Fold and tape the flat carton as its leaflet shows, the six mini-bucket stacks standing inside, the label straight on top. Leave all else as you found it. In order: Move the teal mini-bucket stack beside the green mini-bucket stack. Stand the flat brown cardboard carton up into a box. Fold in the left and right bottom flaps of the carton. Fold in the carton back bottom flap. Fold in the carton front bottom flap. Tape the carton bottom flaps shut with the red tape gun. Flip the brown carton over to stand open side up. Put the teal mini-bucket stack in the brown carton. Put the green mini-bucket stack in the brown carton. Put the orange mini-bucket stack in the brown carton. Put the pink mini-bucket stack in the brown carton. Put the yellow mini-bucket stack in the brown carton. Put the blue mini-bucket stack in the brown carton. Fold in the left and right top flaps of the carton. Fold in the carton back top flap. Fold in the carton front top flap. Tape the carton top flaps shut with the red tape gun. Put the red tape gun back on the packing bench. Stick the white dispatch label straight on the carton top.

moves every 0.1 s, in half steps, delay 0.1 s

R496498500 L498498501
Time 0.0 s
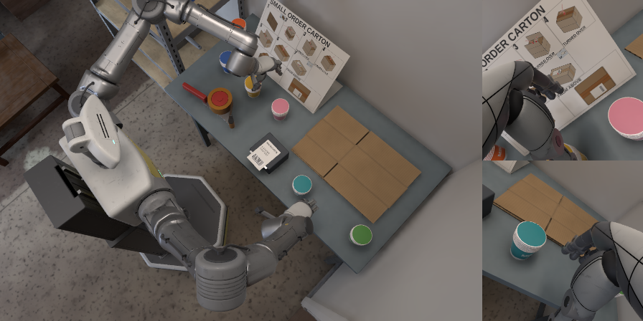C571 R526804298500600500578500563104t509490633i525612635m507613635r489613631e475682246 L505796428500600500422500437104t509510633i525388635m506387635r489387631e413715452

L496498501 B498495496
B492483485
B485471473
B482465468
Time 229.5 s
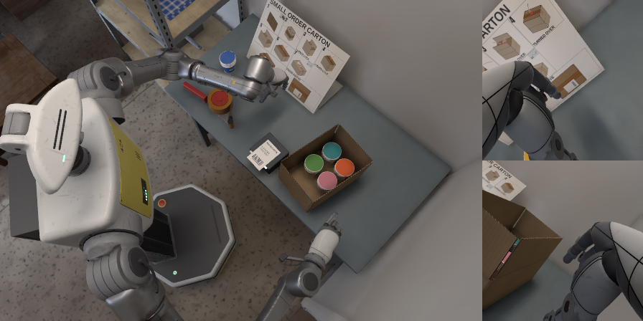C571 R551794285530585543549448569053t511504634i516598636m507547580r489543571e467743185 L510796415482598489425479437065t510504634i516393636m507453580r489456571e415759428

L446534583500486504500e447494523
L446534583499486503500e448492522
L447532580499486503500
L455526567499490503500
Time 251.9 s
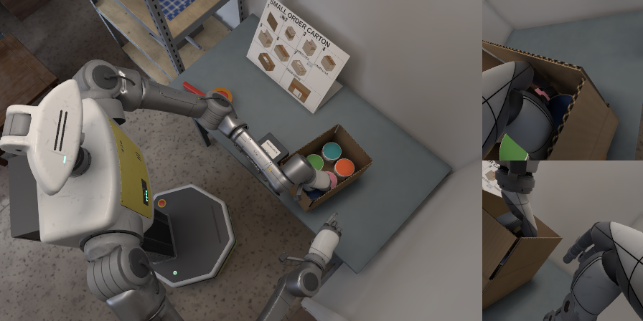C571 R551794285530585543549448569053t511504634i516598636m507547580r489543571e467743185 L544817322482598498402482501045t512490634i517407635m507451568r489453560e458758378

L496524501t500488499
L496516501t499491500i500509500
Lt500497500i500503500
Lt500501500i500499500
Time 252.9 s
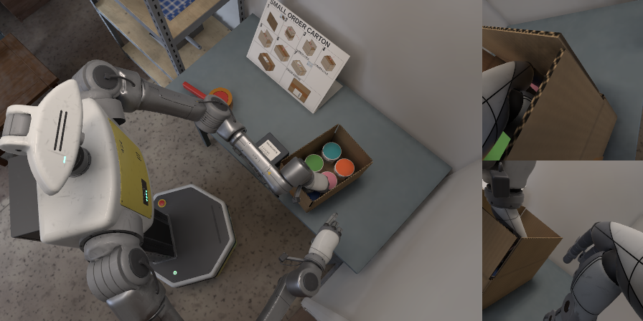C571 R551794285530585543549448569053t511504634i516598636m507547580r489543571e467743185 L544823322483598498402483500050t511494634i516404635m507451568r489453560e456760377

hold
hold
Lt500501500
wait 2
Lt500501500
hold
L497498503
Lt500501500
Lm500500501
Lm500501505r500502504
hold
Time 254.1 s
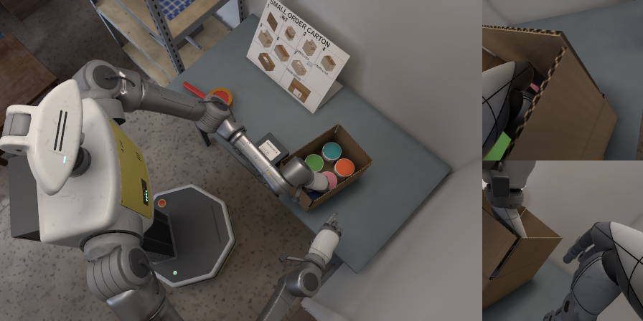C571 R551794285530585543549448569053t511504634i516598636m507547580r489543571e467743185 L544823322483598498402483501052t511495634i516402635m507451568r489453560e456760377

L496496501
L496484501
L496468501t500499500e511488511
L496448501
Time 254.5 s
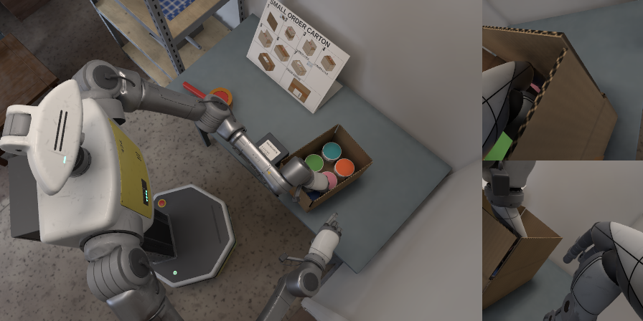C571 R551794285530585543549448569053t511504634i516598636m507547580r489543571e467743185 L543822322483598498401483500052t511495634i516402635m507452572r489455564e456760377

L497432503
L498416505t500501500
L501402508t500501500
L501394513m500500501r500500501
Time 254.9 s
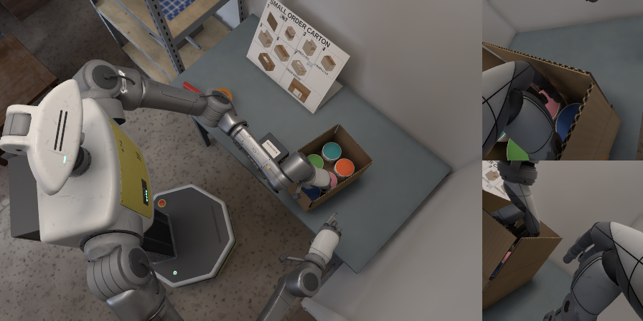C571 R551794285530585543549448569053t511504634i516598636m507547580r489543571e467743185 L543809322483599498401483500051t511495634i516402635m507452572r489455564e458757382

L500396511m500501504r500501504e529462519
L500412511t500501500m500501506r500501505
L499432509m500500506r500501505
L498438505
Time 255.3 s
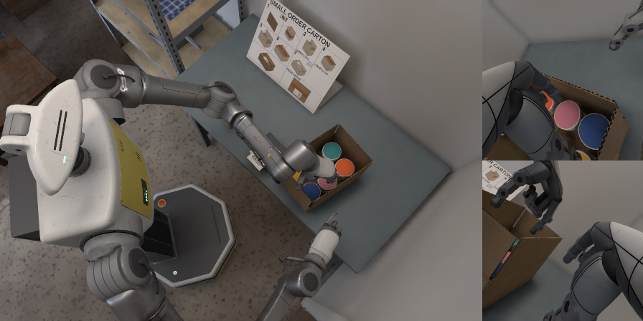C571 R551794285530585543549448569053t511504634i516598636m507547580r489543571e467743185 L544788325484599498401484500051t511495634i516402635m507453576r489456568e463750386

L499432503r500500502
L498428501
L498432501m500500501
L498456501
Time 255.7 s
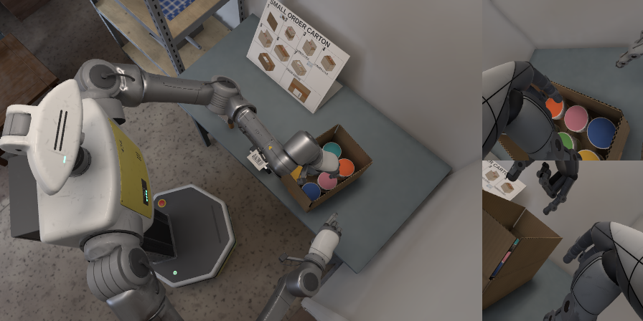C571 R551794285530585543549448569053t511504634i516598636m507547580r489543571e467743185 L544774325483599498401483500052t511496634i516402635m507453580r489456571e467746387

hold
hold
L497498503
Li500499500
Lt499506500i500492498m499499505r500500501
